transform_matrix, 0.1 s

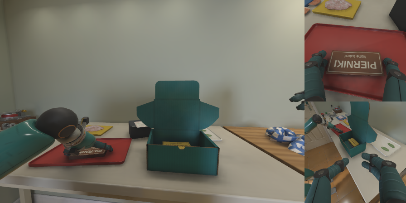R 457 -322 233, 43 74 -52, 86 -50 0, 30, tips 0 -24 146, 12 23 147, -12 23 147. L 569 297 20, 68 22 -70, 25 -97 -6, 126, tips 0 79 144, 12 -76 145, -12 -77 145. Base. Camera 200 9 255, 99 9 -9, 9 -100 0
right matrix: 0.260 0.864 0.430 0.457 0.453 -0.503 0.736 -0.322 0.852 0.003 -0.523 0.233; gripper: 0.030; thumb: 0.000 -0.024 0.146; index: 0.012 0.023 0.147; middle: -0.012 0.023 0.147
left matrix: 0.687 0.252 0.681 0.569 0.137 -0.966 0.219 0.297 0.713 -0.058 -0.698 0.020; gripper: 0.126; thumb: 0.000 0.079 0.144; index: 0.012 -0.076 0.145; middle: -0.012 -0.077 0.145
base: 0.000 0.000 0.000

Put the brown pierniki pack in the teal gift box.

right matrix: 0.260 0.864 0.430 0.457 0.453 -0.503 0.736 -0.322 0.853 0.004 -0.523 0.233
left matrix: 0.690 0.252 0.678 0.569 0.132 -0.965 0.224 0.298 0.711 -0.065 -0.700 0.021; gripper: 0.115; thumb: 0.000 0.066 0.146; index: 0.012 -0.067 0.147; middle: -0.012 -0.066 0.147
